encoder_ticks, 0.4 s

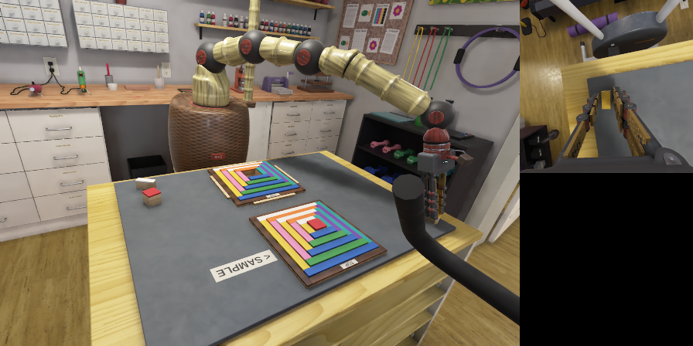R joints -35 75 7 28 -1 52 -147, 802 530 915, 25 15 -96, 6 -99 -14, 30. Torso joints 309. Base. Camera 1253 -233 1322, -83 34 -44, 34 94 9
1653,2898,2132,2364,2034,2645,375,30,309,0,0,2048

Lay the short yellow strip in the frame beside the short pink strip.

1653,2901,2130,2362,2034,2648,375,13,309,0,0,2048
